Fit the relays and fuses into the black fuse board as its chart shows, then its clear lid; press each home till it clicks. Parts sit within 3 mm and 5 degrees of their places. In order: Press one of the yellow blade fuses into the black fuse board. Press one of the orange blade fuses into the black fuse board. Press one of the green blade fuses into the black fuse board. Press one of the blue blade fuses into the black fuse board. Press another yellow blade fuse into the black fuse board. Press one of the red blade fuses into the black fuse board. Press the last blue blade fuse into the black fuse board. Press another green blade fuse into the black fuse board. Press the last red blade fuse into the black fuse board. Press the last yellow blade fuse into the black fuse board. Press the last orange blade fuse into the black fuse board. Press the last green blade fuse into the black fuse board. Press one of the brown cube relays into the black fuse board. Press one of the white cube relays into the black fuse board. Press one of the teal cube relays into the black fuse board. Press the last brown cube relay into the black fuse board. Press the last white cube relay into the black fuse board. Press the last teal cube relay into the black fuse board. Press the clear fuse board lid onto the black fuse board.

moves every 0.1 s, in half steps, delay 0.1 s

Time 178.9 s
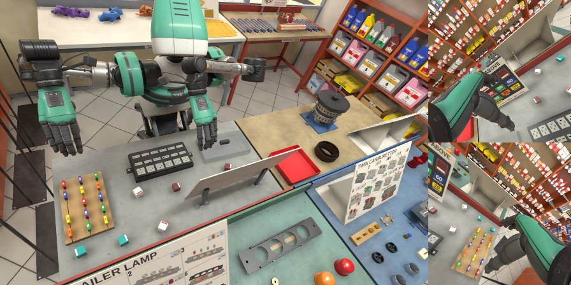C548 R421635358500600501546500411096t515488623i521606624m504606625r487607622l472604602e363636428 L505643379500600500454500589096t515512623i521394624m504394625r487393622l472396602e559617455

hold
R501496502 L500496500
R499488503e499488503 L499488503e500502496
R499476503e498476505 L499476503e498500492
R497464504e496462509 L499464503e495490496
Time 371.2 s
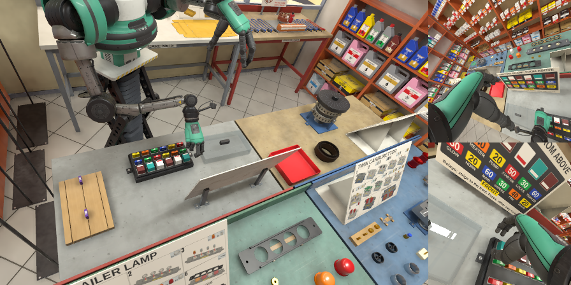C548 R515697412500600500536500407038t514521624i525573625m506573625r490540563l479539556e423654412 L520582405500600500413500549096t515512623i521394624m504394625r487393622l472396602e514576490

R562496544r500500502
R523498517l501500502
hold
hold
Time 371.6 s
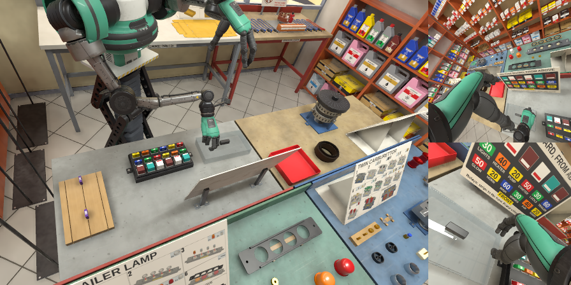C548 R528697421499600500538500407036t515521624i524572625m506572625r490540566l478539558e436651420 L521582405500600500413500549096t515512623i521394624m504394625r487393622l472396602e514576490

hold
hold
Re505494484
R502500499e513482461
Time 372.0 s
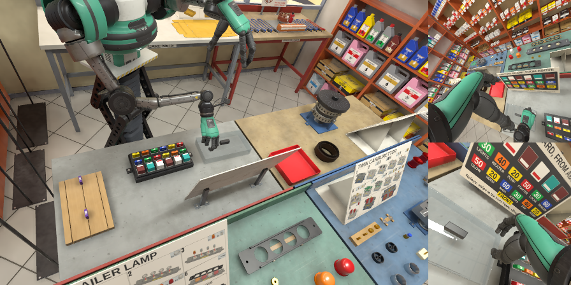C548 R528697421500600500538500407036t515521624i524572625m506572625r490540566l479539559e436651420 L520582405500600500413500549096t515512623i521394624m504394625r487393622l472396602e514576490

R501498497e519470447
Re523464445
Re525460448
Re526456452
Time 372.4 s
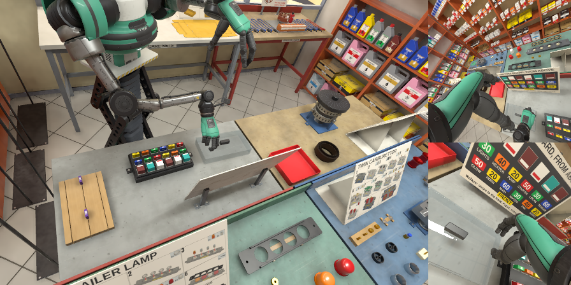C548 R528697421500600499538499408036t515521624i524572625m506573625r490540566l479539559e439646411 L521582405500600500413500549096t515512623i521394624m504394625r487393622l472396602e514576490

Re527452456
Re529450462
Re522460473
hold
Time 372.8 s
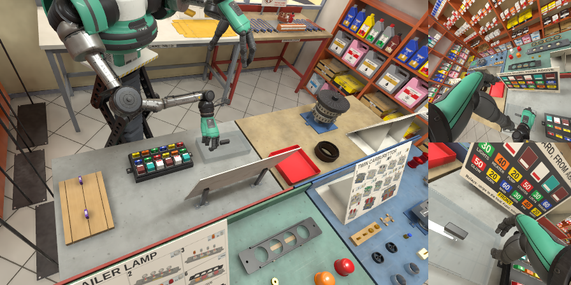C548 R528697421500600499538499408036t515521624i524572625m506573625r490540566l479539559e446634401 L521582405500600500413500549096t515512623i521394624m504394625r487393622l472396602e514576490

R500498500
hold
hold
R517498511
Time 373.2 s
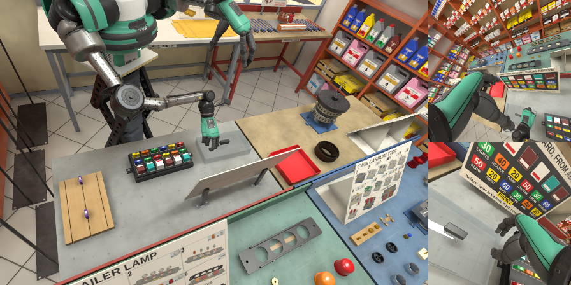C548 R528697421500600500538500407036t515521624i524572625m506573625r490540566l479539559e446634400 L521582405500600500413500549096t515512623i521394624m504394625r487393622l472396602e514576490

R536498524
R557498538
R567500546500498500500e554478571
R566498547e554466571
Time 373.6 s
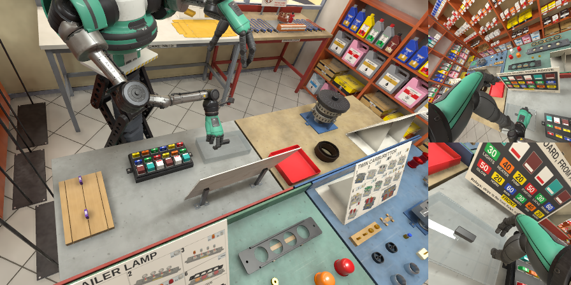C548 R534697425499600500538500408036t515521624i524572625m506573625r490540566l479539559e451633407 L520582405500600500413500549096t515512623i521394624m504394625r487393622l472396602e514576490

R557498538499498498500e547466566
R541496526e532474556
R527498517
R514498509
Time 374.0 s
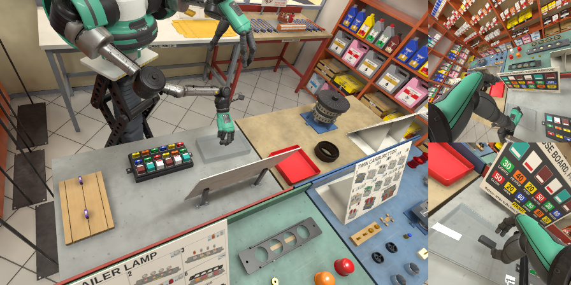C548 R546697433499600500539500408036t515521624i524572625m506573625r490540566l479539559e461626421 L521582405500600500413500549096t515512623i521394624m504394625r487393622l472396602e514576490

R505500504
hold
hold
R497512499t500503500i500497500m500498500
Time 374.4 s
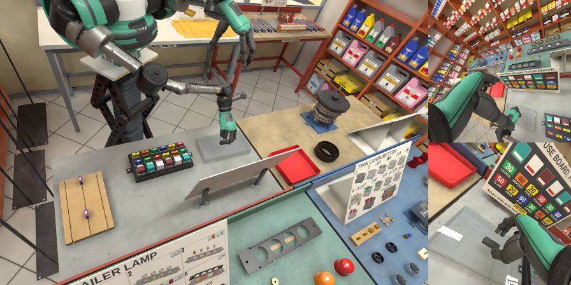C548 R548697434500600500539500408036t515521624i524572625m506573625r490540566l479539559e462625424 L521582405500600500413500549096t515512623i521394624m504394625r487393622l472396602e514576490

R498524501500502500500t500505500i500495500m500496500
R498532501t500505500i500495500m500496500
R501530502t500505500i500495500m500496500
R500522500t500504500i500495500m500496500
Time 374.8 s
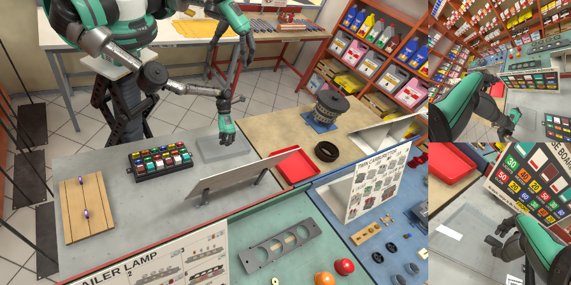C548 R548702434500600500538500408027t515526624i524567625m506569625r490540566l479539559e462626427 L521582405500600500413500549096t515512623i521394624m504394625r487393622l472396602e514576490

R498514501t500504500i500495500m500496500
Rt500504500i500495500m500496500
R500502500t500504500i500495500m500496500
Rt500505500i500495500m500496500
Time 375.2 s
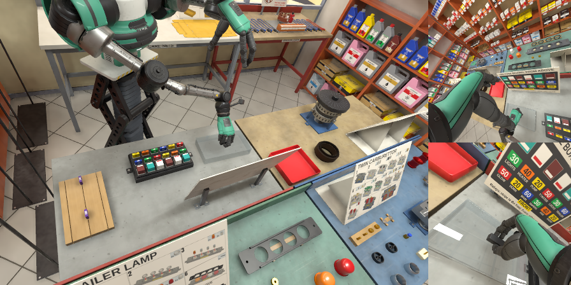C548 R548705434500600500538500408017t515531625i524561626m506563625r490540566l479539559e462627430 L521582405500600500413500549096t515512623i521394624m504394625r487393622l472396602e514576490

Rt500500499m500495500
Rt500500499i500500499m500495500
Rm500495500
R498496501t501509498i499495499m500499499
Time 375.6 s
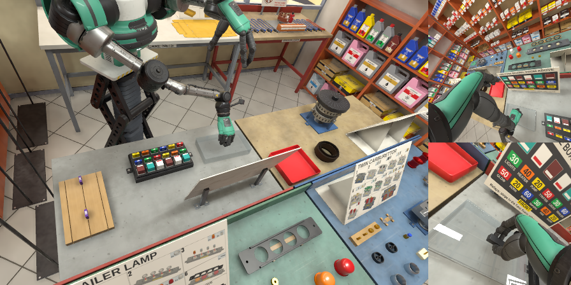C548 R548705434500600500538500408014t515530624i524559625m506559626r490540566l479539559e462627431 L521582405500600500413500549096t515512623i521394624m504394625r487393622l472396602e514576490

R498488501t502516496i499492498m500497497r500500497l500500498
R500464500t502520494i498490497m500494496
R499438498r500500497l501500497
R481414490t502517495m499492497r500500497e493484415
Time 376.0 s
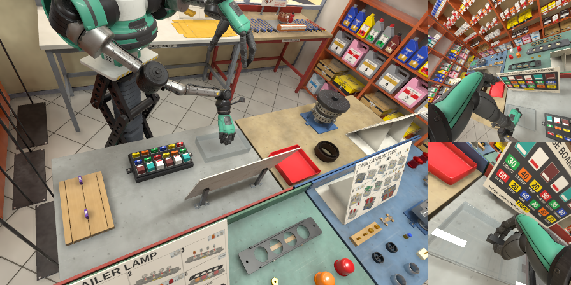C548 R548700434500600500538500408011t514533624i524558626m507559625r490540563l479539557e462627428 L521582405500600500413500549096t515512623i521394624m504394625r487393622l472396602e514576490

R454410477i498490497l501501498e484478389
R418440462500498500500r500500497l500500498e461490376
R395474452501496502500
R383496447501496502500i498490496r500501497l500500498
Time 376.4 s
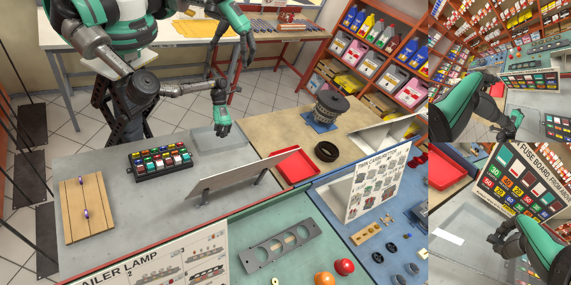C548 R536686429501600499539499408011t514533624i524558626m506559625r490540560l479540554e458624407 L521582405500600500413500549096t515512623i521394624m504394625r487393622l472396602e514576490

R381498448501496502500
R381500448499496503500e412500411
R383500447499496503500t503517494r500501498l500501498e409492419
R383502447501496502500e404486427
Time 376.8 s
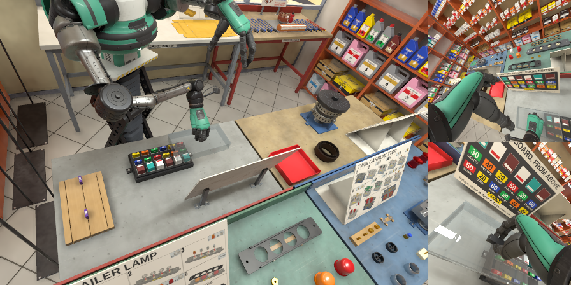C548 R509685417501600499543499410011t514533624i523558626m506559625r490541558l479540552e436625382 L521582405500600500413500549096t515512623i521394624m504394625r487393622l472396602e514576490

R383502447501496502500e397482435
R384500449499496503500r499501499l500501499e395476443
R388502451
R406514460501498502500
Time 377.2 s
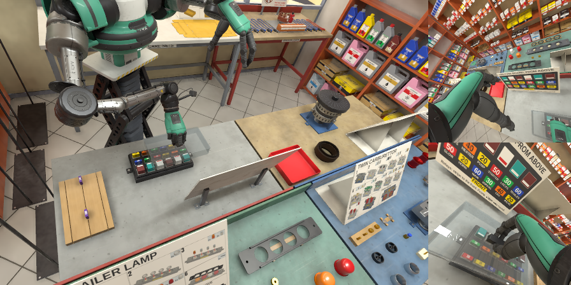C548 R489685407501600500545499411011t514533624i523558626m506559625r490542556l478541551e419622373 L521582405500600500413500549096t515512623i521394624m504394625r487393622l472396602e514576490

R428526468501498502500
R460532481
R483532493
R497520499
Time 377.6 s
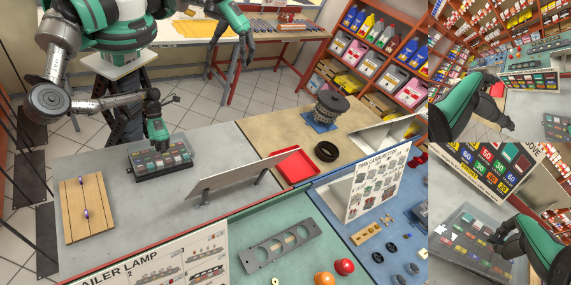C548 R476691402500600500546500411011t514533624i523558626m506559625r490542556l478542551e404619368 L520582405500600500413500549096t515512623i521394624m504394625r487393622l472396602e514576490

hold
hold
hold
hold
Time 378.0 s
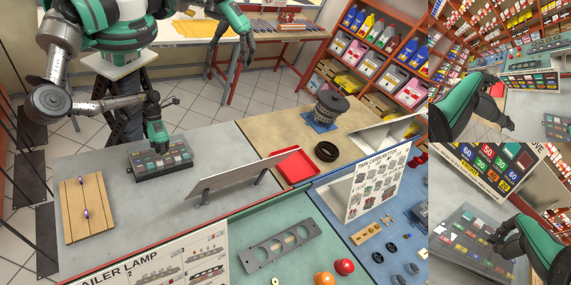C548 R476693402500600500546500411011t514533624i523558626m506559625r490542556l478542551e404620369 L521582405500600500413500549096t515512623i521394624m504394625r487393622l472396602e514576490

hold
R499502503496506497500
R498504505495512496500
R497506506
